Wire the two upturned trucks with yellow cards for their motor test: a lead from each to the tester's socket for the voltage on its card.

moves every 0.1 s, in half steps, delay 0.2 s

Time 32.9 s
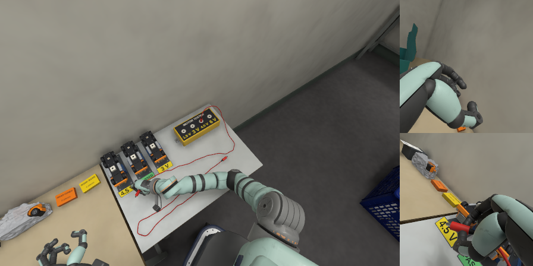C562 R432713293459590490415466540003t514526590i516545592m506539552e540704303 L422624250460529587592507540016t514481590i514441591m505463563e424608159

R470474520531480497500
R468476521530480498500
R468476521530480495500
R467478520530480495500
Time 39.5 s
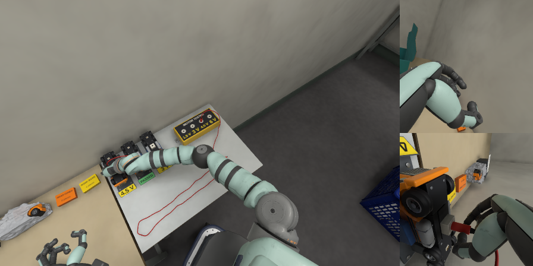C562 R396711320454569556421497438010t513522590i515552592m506538553e505665315 L422624250460529587592507540016t514481590i514441591m505463563e424608159

R504496499t501502500i500501500m499500504
Rm499500503
Rm499500504
Rm500500504
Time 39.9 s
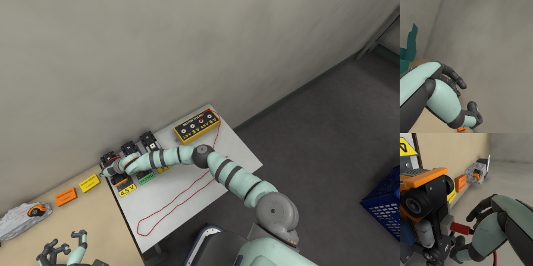C562 R396711320454569556421497438018t514518590i514560592m505537559e505665315 L422624249460529587592507540016t514481590i514441591m505463563e424608159

Rm500500505
R504496499m500500505
R514486491e506492510
R528472484
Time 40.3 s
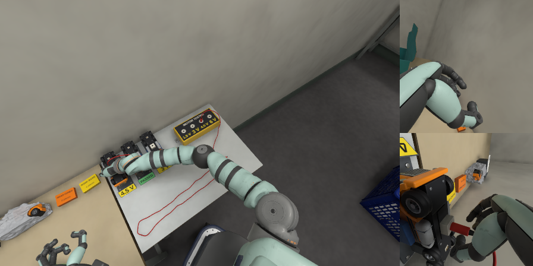C562 R396711320454569556421497438017t514519590i514560592m505537563e505665315 L422624249460529587592507540016t514481590i514441591m505463563e424608159

R551454480m500500499
R571444482501502502500m500500497
R584444491505504503500
R591450502507506505500
